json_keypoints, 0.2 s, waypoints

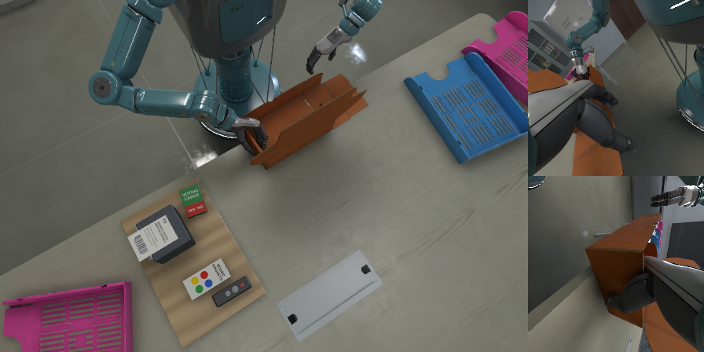R 525 -211 775, 64 -10 -76, 0 99 -13, 8, tips 15 35 124, 21 58 125, 4 57 125. L 388 140 798, 0 -9 -100, -4 100 -9, 76, tips 15 -1 125, 21 -92 126, 4 -92 125. Base. Camera 902 -425 1744, -28 18 -94, 55 84 0
{"right": {"points": [448.5, -198.8, 866.4, 525.5, -224.8, 777.0, 525.5, -197.4, 773.3], "thumb": [15.0, 35.1, 124.4], "index": [20.5, 58.4, 124.8], "middle": [3.6, 57.0, 125.3]}, "left": {"points": [387.2, 151.1, 917.6, 385.7, 188.1, 793.7, 389.6, 92.3, 802.4], "thumb": [15.4, -0.9, 124.8], "index": [21.2, -92.1, 125.6], "middle": [4.3, -92.4, 125.2]}, "base": [0.0, 0.0, 0.000]}

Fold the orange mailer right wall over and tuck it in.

{"right": {"points": [448.4, -198.6, 876.4, 525.4, -226.1, 787.3, 525.5, -196.0, 783.2], "thumb": [15.0, 33.6, 124.4], "index": [20.5, 60.4, 124.8], "middle": [3.6, 59.0, 125.3]}, "left": {"points": [384.2, 151.9, 897.7, 382.9, 189.1, 773.9, 386.7, 93.2, 782.6], "thumb": [15.4, -1.0, 124.8], "index": [21.2, -92.7, 125.4], "middle": [4.3, -92.6, 125.2]}}
